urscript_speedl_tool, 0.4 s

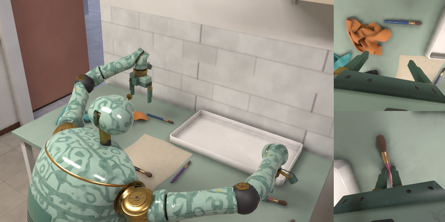R 410 957 995, -1 100 0, -38 0 -92, 13. L -112 801 1526, 0 100 -1, 75 0 -66, 110. Base. Camera 972, 1 50 87, 100 -2 0

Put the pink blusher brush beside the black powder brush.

speedl(in_tool([-0.046, 0.006, -0.103, 0.00, 0.00, 0.00]), a=5) # right
rq_move(232) # right
speedl(in_tool([0.000, 0.000, -0.001, 0.00, -0.01, -0.37]), a=5) # left
rq_move(0) # left
set_base([0.000, 0.000, 0.000])
